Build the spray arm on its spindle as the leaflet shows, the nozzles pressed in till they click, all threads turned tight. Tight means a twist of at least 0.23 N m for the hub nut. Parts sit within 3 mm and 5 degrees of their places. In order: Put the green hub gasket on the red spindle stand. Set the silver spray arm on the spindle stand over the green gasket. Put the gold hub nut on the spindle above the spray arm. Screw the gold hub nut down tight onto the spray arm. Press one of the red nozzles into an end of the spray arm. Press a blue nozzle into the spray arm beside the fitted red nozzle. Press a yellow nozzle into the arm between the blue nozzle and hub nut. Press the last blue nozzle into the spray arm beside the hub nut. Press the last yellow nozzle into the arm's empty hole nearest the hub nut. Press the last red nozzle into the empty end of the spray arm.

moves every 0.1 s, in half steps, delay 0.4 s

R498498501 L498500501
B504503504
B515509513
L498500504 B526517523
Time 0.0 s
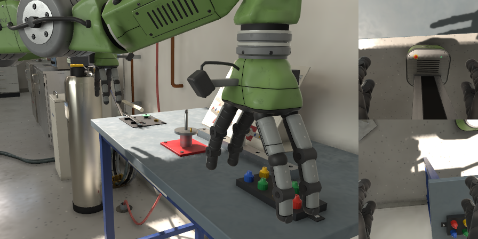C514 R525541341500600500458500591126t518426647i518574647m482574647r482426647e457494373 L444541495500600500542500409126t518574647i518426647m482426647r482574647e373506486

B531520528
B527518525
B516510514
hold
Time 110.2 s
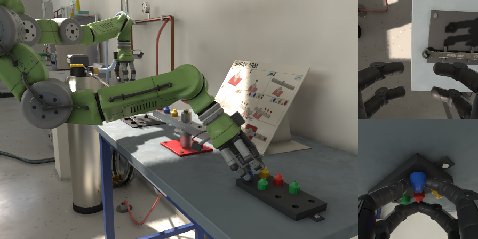C514 R545571421562577482528500596015t519485645i518516646m482504641r482495641e432531412 L440543605500600499550499413034t519525630i518475631m482475630r482525630e397491542

R472426560
R459436584
R453452598
R449468603
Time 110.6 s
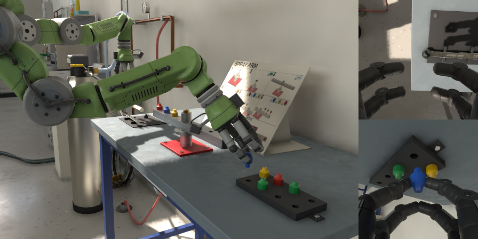C514 R544559424562576483527500596015t519485645i518516646m482505641r482495641e433530413 L440543605500600499550499413034t519525630i518475631m482475630r482525630e397491542

R447484605
R446496606
R448502602
R452504591
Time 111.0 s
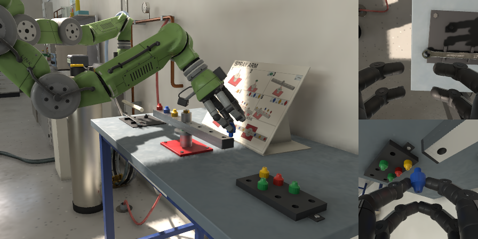C514 R535547442562576482527500596015t519485645i518516646m482505641r482495641e433527418 L440543605500600499550499413034t519525630i518475631m482475630r482525630e397491542

R461506573
R471510553
R484512529
R494516509
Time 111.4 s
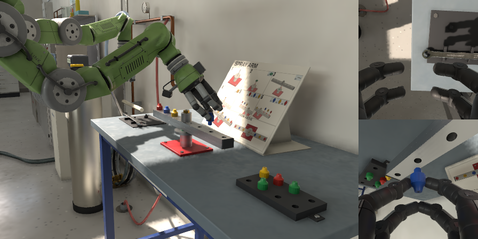C514 R524546465562576482528500596015t519485645i518516646m482505641r482495641e433526425 L440543605500600499550499413034t519525630i518475631m482475630r482525630e397491542

R497512500
hold
hold
R500498497
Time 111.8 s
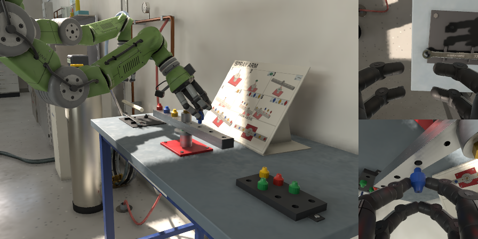C514 R519549475562576482528500596015t519485645i518516646m482505641r482495641e432525431 L440543605500600499550499413034t519525630i518475631m482475630r482525630e397491542

hold
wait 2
R499498496
hold
hold
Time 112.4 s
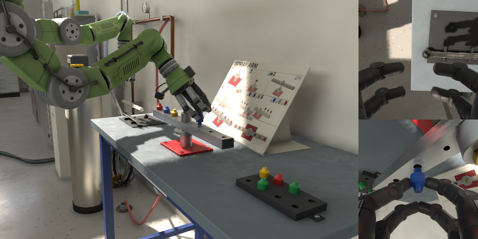C514 R519550475562577482528500596015t519485645i518516646m482505641r482495641e432525430 L440543605500600499550499413034t519525630i518475631m482475630r482525630e397491542

hold
R500502497
R500508497
R500512497
R499514498
R498514497
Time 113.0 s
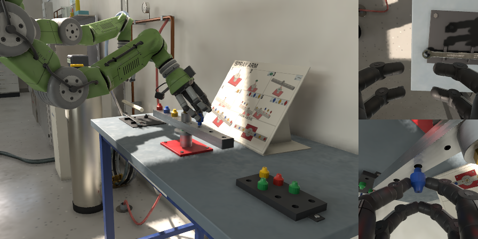C514 R519550475562577482528500596015t519485645i518516646m482505641r482495641e432525430 L440543605500600499550499413034t519525630i518475631m482475630r482525630e397491542

R499516496
R502518496
R500518497
R499520496
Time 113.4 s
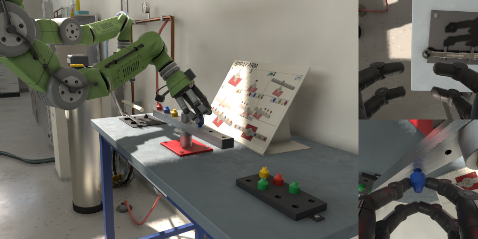C514 R519552475562576482528500596015t518485645i518516646m482505641r482495641e432526430 L440543605500600499550499413034t519525630i518475631m482475630r482525630e397491542

R501520494
R502520496
hold
R499508496
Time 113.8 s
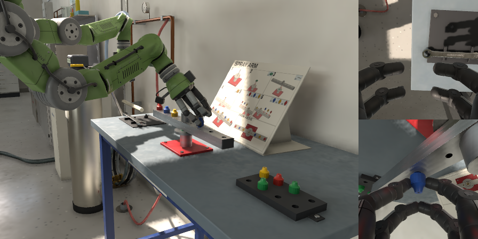C514 R519553475562576483528499596014t518485645i518516646m482505641r482495641e432526430 L439543605500600499550499413034t519525630i518475631m482475630r482525630e397491542

R499502496
R499500496
R499498496
hold
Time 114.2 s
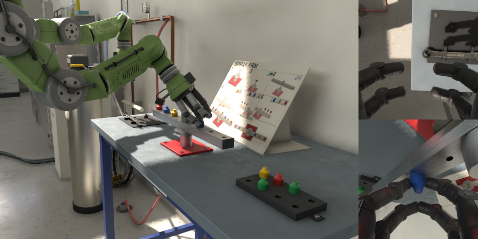C514 R519554475562577483527499596015t518485645i518516646m482505641r482495641e432526430 L439543605500600499550499413034t519525630i518475631m482475630r482525630e397491542

hold
R499500496t500517492i500473487m500482490r500518490
Rt499500500i500499500m500499500r500501500
Rt500499500i500501500m500501500r500499500
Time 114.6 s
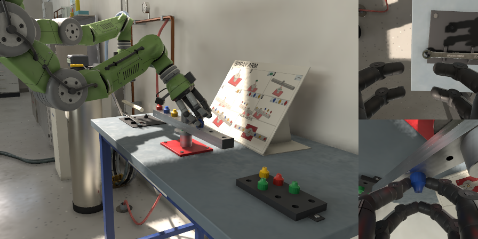C514 R519554475562577483527500596015t519485645i518516646m482505641r482495641e432526430 L440543605500600499550499413034t519525630i518475631m482475630r482525630e397491542

Rt500499500i500501500m500501500r500499500
R500498497t500498499i500501499m500501499r500499499
R500490497t500497500i500501500m500502500r500498500
R501468494t500492501i500506500m500512502r500488502
R506452488i500507500m500514503r500486503
R526462461i500505500m500514503r500486503
R547484432m500509502r500491502
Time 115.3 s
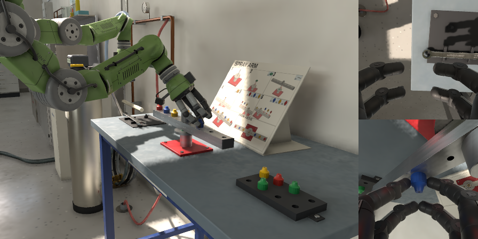C514 R519554475562577482528500596020t518483645i518519646m482507642r482493642e432526430 L440543605500600499550499413034t519525630i518475631m482475630r482525630e397491542

R559502411m500505502r500495502
R563512406m500503501
R565518406
R565520409r500499500
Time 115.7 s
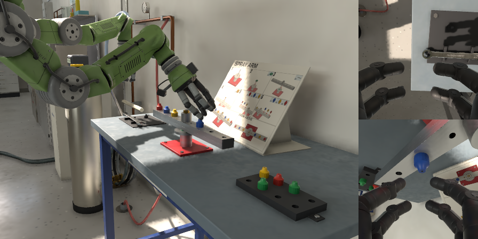C514 R522547472562577483527500596034t518475646i518525646m482520645r482480645e433525429 L440543605500600499550499413034t519525630i518475631m482475630r482525630e397491542

R565526409
R564536414
R561542421
R556546430
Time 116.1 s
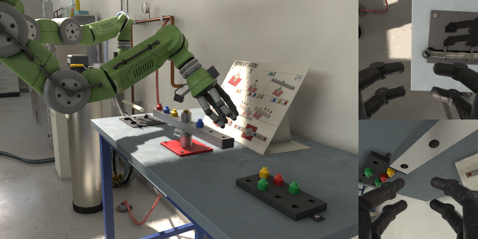C514 R536549452561577483527500596034t518475646i518525646m482525646r482475646e436526423 L440543605500600499550499413034t519525630i518475631m482475630r482525630e397491542

R541550451
R523548471
R508540487
R500530497
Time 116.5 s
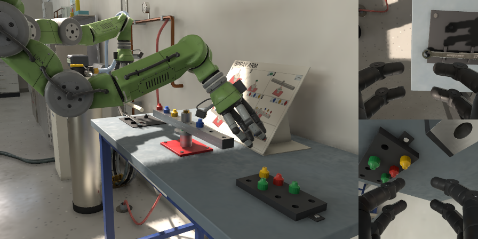C514 R550556434561577482528500596034t518475646i518525646m482525646r482474646e441527418 L440543605500600499550499413034t519525630i518475631m482475630r482525630e397491542

R498516501
hold
R497500500
hold
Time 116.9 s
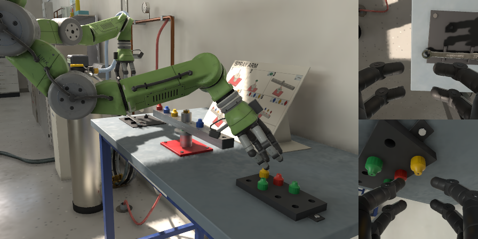C514 R556567426561577482528500596034t518475646i518525646m482525646r482474646e444527416 L440543605500600499550499413034t519525630i518475631m482475630r482525630e397491542

hold
hold
hold
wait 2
R497510500t500505500i500495500m500495500r500505500
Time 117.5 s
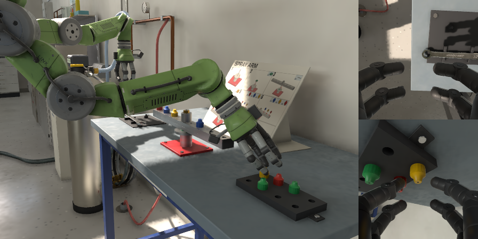C514 R556569427562577482528500596034t518475646i518525646m482525646r482474646e443528416 L440543605500600499550499413034t519525630i518475631m482475630r482525630e397491542

R496520501t500510500i500490500m500489500r500511500
R497518500t500511500i500489500m500489500r500511500
R499508498t500503499i500494498m500494498r500506498
Rt500514494i500479491m500479491r500520491
Rt500526486i500463478m500465479r500534479
Rt500533480i500456470m500461472r500539473
